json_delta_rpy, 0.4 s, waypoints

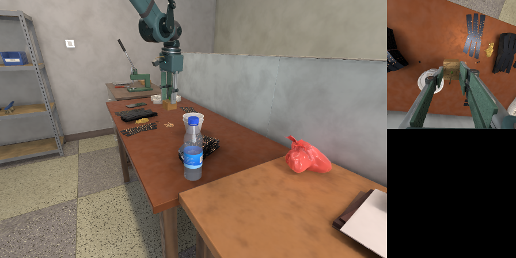R 664 590 185, -5 9 -99, -39 91 10, 46. Camera 482 -353 411, 29 88 -38, 95 -31 1

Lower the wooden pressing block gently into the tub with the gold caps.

{"arm": {"position": {"x": 86.1, "y": -31.2, "z": 1.0}, "rotation": {"roll": 1.1, "pitch": -0.2, "yaw": -0.3}, "grip": 0.22}}
